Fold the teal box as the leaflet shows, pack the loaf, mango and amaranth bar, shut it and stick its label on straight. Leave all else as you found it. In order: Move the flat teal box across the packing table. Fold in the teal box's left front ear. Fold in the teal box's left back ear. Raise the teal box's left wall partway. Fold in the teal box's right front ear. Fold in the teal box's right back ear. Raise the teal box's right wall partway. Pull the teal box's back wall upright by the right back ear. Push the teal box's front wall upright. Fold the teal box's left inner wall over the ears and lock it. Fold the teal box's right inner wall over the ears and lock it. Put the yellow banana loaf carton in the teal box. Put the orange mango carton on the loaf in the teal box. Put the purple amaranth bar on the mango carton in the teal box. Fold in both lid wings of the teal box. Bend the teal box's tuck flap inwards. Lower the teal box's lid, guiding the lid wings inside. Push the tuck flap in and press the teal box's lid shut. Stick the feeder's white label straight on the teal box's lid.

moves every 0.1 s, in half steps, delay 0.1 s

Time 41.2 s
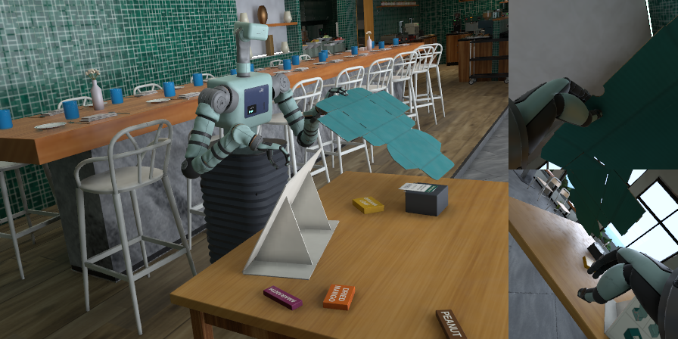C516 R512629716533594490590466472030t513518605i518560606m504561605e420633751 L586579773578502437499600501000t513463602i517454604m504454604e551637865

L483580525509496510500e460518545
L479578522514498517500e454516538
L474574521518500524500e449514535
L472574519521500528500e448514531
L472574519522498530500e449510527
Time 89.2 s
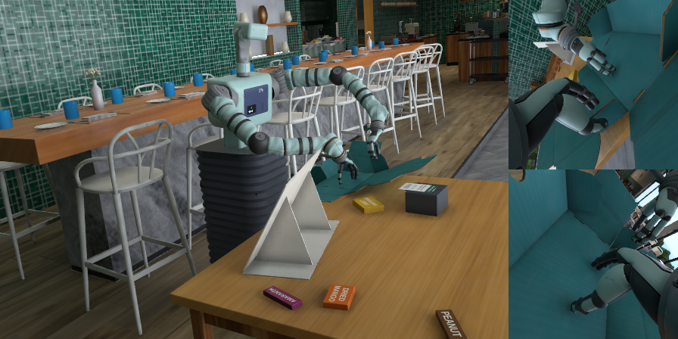C516 R581661752500600500578500563068t513500604i518579605m503583606e493609732 L617643773517597482561504579028t512481604i518440605m504440605e593561847

R482432461499506502500t500506500i500489500m500490499 L455458503509484510500t500511500i500489500m500489500
R475436450500508500500t500504500i500495500 L449482494514480513500
R475442442500508500500t500499500i500500499m500499500 L447500486516478517500t500501500i500499500m500501500
R479450441500506498500t500505500i500498500m500499500 L453510483516478517500t500503500i500498500m500498500
R484458442500506492500t500501500i500501500m500498500 L459514483514480513500t500507500i500493500m500493500
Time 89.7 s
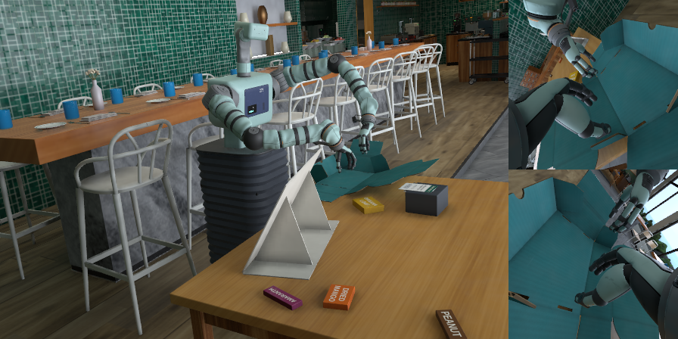C516 R577645739500600499581501558047t513509605i518568605m503571605e488602723 L605636772508599494546502589045t512489604i518432605m504432605e591547846

R487466446498504484500 L466516488509484510500t500514500i500486500m500486500
R488476450497502480500t500498500 L471516491506490507500t500513500i500488500m500487500
R490484453498502474500 L473516492503494505500m500492500
R495490454498500467500 L480518493
R497494453497500464500 L482520492i500499500
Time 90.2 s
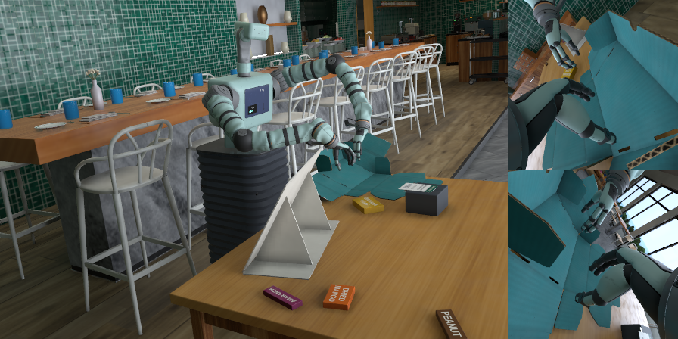C516 R575638724519598497582486556046t513510605i518568605m504569605e478601717 L597642769500600502536498593074t512504604i518418605m503417605e588547839

R495498454497500464500 L484520492
R495498454497500464500 L484522494
R497498453497498464500 L484522494
R497496455495498464500 L484522494
R498498459496500466500 L484526494
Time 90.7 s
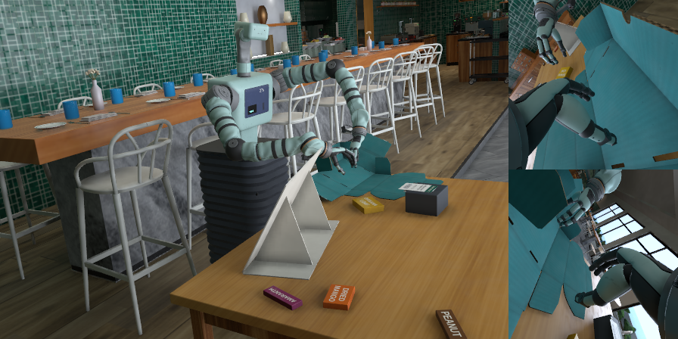C516 R576637710551586496572460557046t513510605i518568605m504569605e470610720 L593648766500600502536498593075t512505604i518417605m503417605e587552836

R497498470496502476500 L485542491500500500500
R499498486497500488500 L487562489
R499498496499500494500 L490566492
L493556498
L496532501
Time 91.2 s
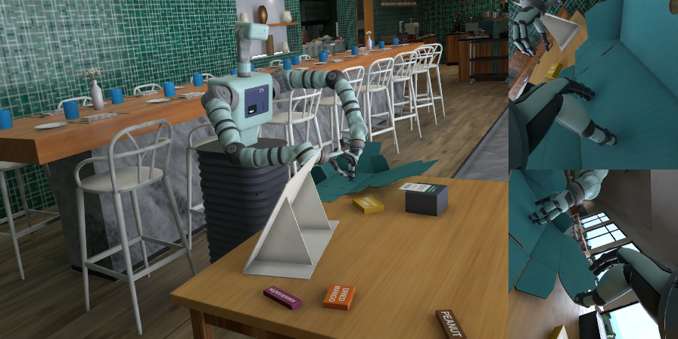C516 R576637704564577495565450558046t513510605i518568605m504569605e469615723 L590661763500600501536499593075t512505604i518417605m504418604e586564831

L498530507
Lm500497502
R505502497
Lt502499501
Lm500496503
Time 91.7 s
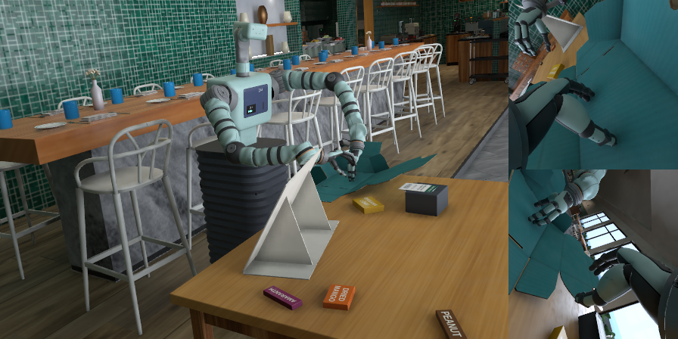C516 R576637705564577494565450558046t513510605i518568605m504569605e470615724 L589662763500600499536501593075t512505604i518417605m504419604e586567832

R502510500 Lm499495503
R506544501500498500500
R508574500 Lm499494503
R509586502 Lt502498500m499493503
R510578508
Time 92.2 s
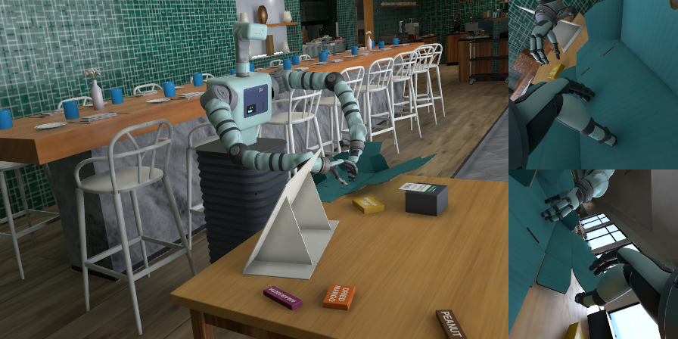C516 R576648705564577495564450559046t513510605i518568605m504569605e473618727 L589662762500600498536501593074t512505605i518417606m504419604e586567832

R520552522 Lm499492503
R525524533500500502500t500504500i500496500m500496500 Lm499491503
R521494534505502505500t500505500i500495500m500495500
R514474532508504508500t501500500m500495500 Lm499490503
R508458531511504512500t501504500i500499500m500501500
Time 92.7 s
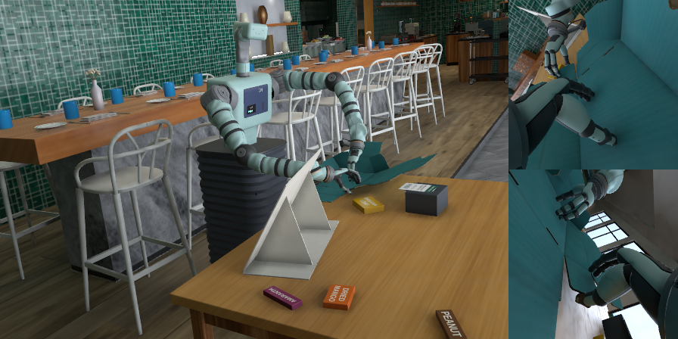C516 R581656712562578496566450557042t512510605i518565605m504565605e478620733 L589662763500600498536502593074t512505604i518417606m504419605e587567833

R507452535512504514500t502509500i500498500m500501500e477486473 Lt502497501
R512456540505506511500t503514499i500496500m500500499 Lm498488502
R519466545500506510500i500496499
R528476547497504511500t502511498i500494499m500495499 Lm498487501
R536490545495504514500t500497500i500502500m500499501 Lt502497500
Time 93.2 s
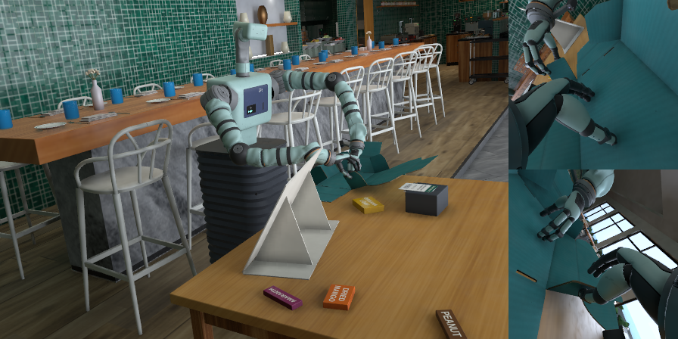C516 R583646724553585496574456551031t512519604i518560605m504564604e474618727 L589661763500600497536502593074t512504605i518417606m504419606e587567833

R544502538495506514500i500504501 Lm498487501
R548516529493506514500t500493501
R547528523493504514500t501495501 Lm498487501
R544536520495504514500 Lt502498501
R540544519493504514500 Lm498486500
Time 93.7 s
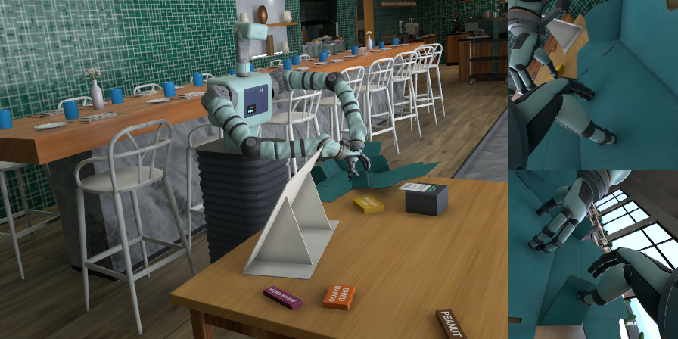C516 R594649733541590489581469550037t512514605i518563605m504563605e485613730 L590661763500600497536502593074t512504604i518417606m504418606e587567833

R526536512495504512500
R499498494500500500500t500501500
R475466475505496488500t501502500
R464458463508496484500t500503500 Lt502499500m498486500
R461462458508494484500
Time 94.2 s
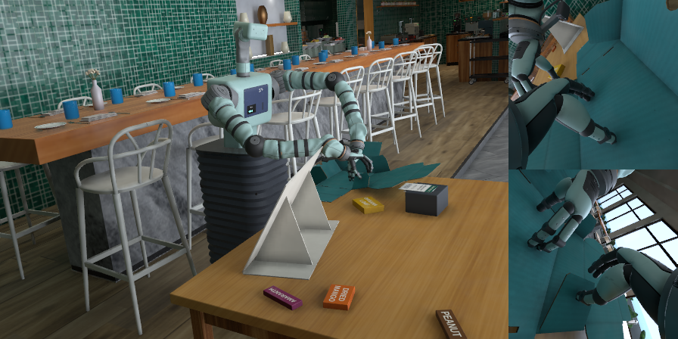C516 R595650733541590488581470550037t513513605i518563605m504563605e489612732 L590661763500600498536502593073t512503605i518417606m504418605e587567833

R459466452509494485500 Lt503500500m498485500
R456466447509494485500
R453452442508494484500
R458448445509494485500 Lm497485499
R477470466 Lt503500500
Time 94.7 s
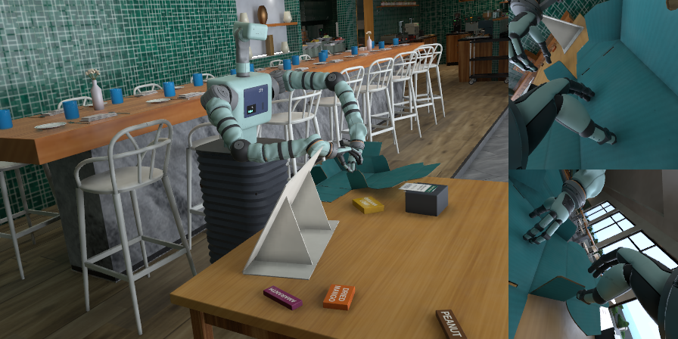C516 R583638720554584497573455551036t513515605i518563605m504563605e475614724 L590661763500600498536502593074t513504604i518417606m504418605e587567833

R497492486501500498500 Lm497484499
Lt503500501
hold
Lm497483499
R501502498 Lt503501500
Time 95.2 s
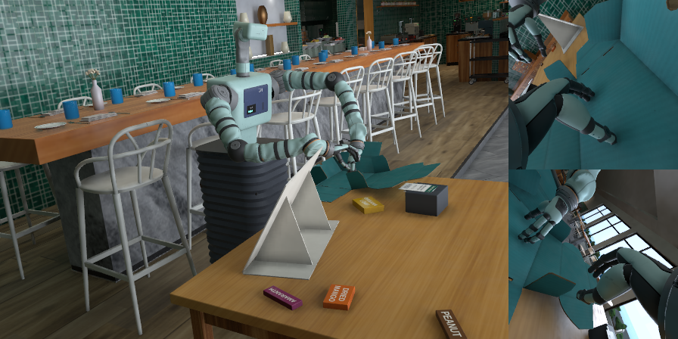C516 R581635717556583499571452551036t513515605i518563605m504563605e472613723 L589661763500600498536502593074t513504605i518417605m503418605e587567833

R501504498
R501506496 Lt503501499
Lt503502499m497482499
hold
hold
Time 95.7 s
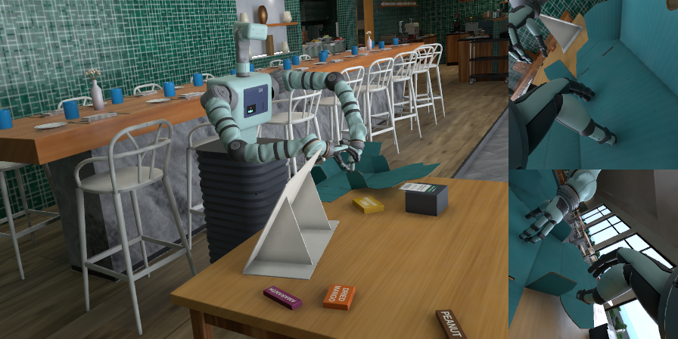C516 R581636717556583499571452551036t513515605i518563605m504563605e472613723 L589661763500600498536502593074t513504605i518417605m503418605e587567833

R495502497t500502500i500499500m500499500
R461510493502494500500t500504500i500498500 L498528500m498482499
R425518488503488497500t500508498i500495499m500498499 L498526500
R405520484505486497500t500503500i500498500m500499500
R400522486505486497500t500499500m500498500 Lm497482499
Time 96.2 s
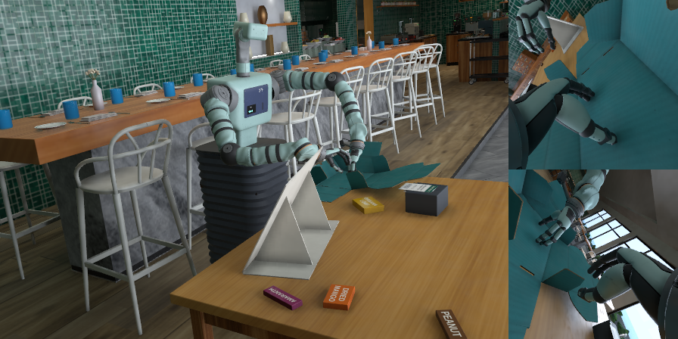C516 R570638716557582503568451554028t513520604i518560605m504562605e465616722 L590661763500600498536502593074t513504604i518417605m504418605e587567833

R400522487505486497500
R400522487505484497500m500499500
R398522486505484497500
R400524486506484499500 Lm498490499
R404526488506486499500 Lt500495501i500502500m500500501
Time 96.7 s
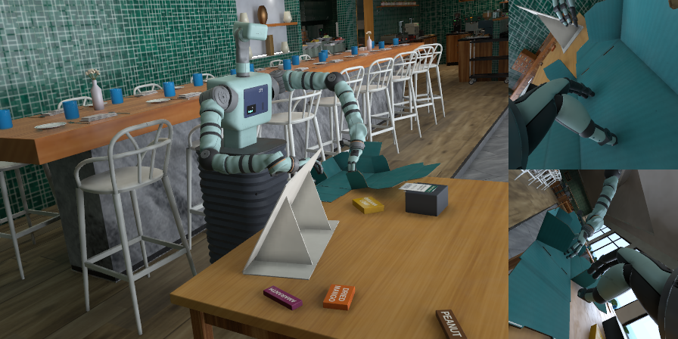C516 R542644713559580514559446560030t513518605i518560605m504560605e443619724 L590662763500600499536501593081t513506604i518417605m502405605e586567832

R415532490503488497500 Lt500487502i500507501m502511501
R441552496501490498500 Lt500480502i500511502m502515502
R467570502502494500500
R495568512 Lt500480502i500511502
R516554523500498502500 Lt501479501i500512501m501511501
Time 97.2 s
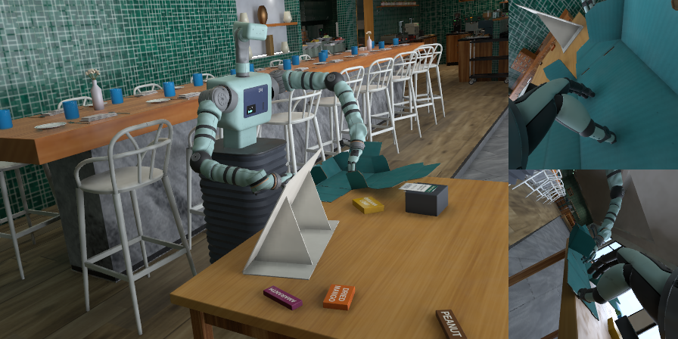C516 R525657712559578521552443563030t513518605i518560605m504560605e433622728 L589662762500600499536501593075t513502605i518419606m503408605e586567832

R529528534 Li500512501
R532498539 Lt501481500
R528462530 Lt501483500
R524434515e491480482 Lt500487500i500510501
R532424506t500501500e501474471 Lt500494500i500506501m500504501
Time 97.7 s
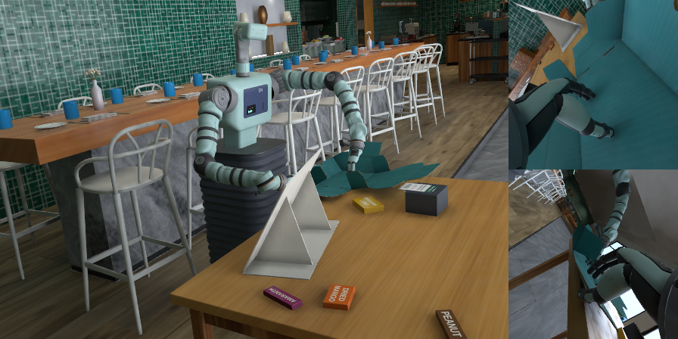C516 R532657720559578521552443564031t513517605i518560605m504560605e436626731 L589661762500600500536499593064t514495606i517421606m503415605e586566831

R544424504 Lt499500500i500502500m500502501
R549428508 Lt499503500i500501500
R551434516t499502500 Lt499505500i500499500
R556438525 Lt499506500i500498500m500500501
R558442533t499503499 Lt499507500
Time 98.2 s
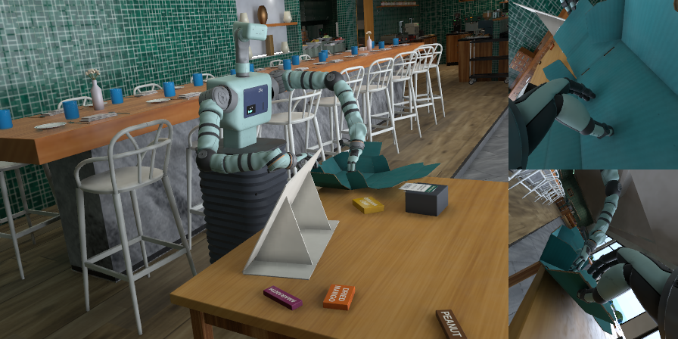C516 R543638723558578521552444564031t513517605i518560605m504560605e440619724 L589661762500600501536499593062t514494606i517422606m503416605e586566831

R561452539 Lt499508499i501497499
R564460542 Li501496499
R569470545 Lt499509498m501499500
R570480549 Lt499509499
R567492554
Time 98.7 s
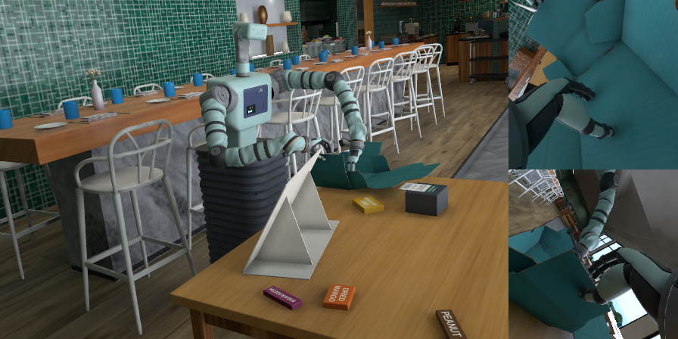C516 R560627734558578522552443564030t513518604i518560605m504560605e453617721 L589661762501600501536499593064t514495606i518419605m503417604e585566831

R563506557
R558518560
R549522558498502500500
R523502525492504508500t500501501
R497476488487506515500t500501501 Li500499500m500499501
